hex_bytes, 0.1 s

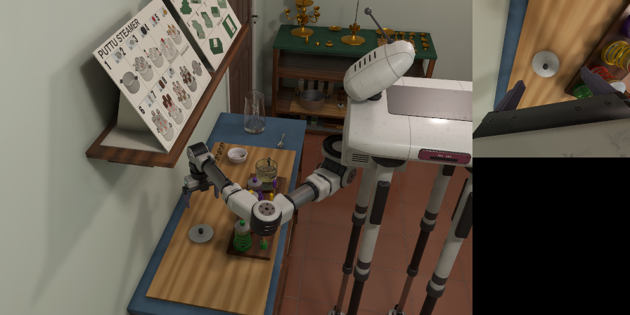R -157 1158 1271, 0 100 -1, 90 0 44, 110. Base. Camera 2113, -1 60 80, 100 2 0

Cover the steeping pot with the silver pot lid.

80080080080080080000082884B7FE
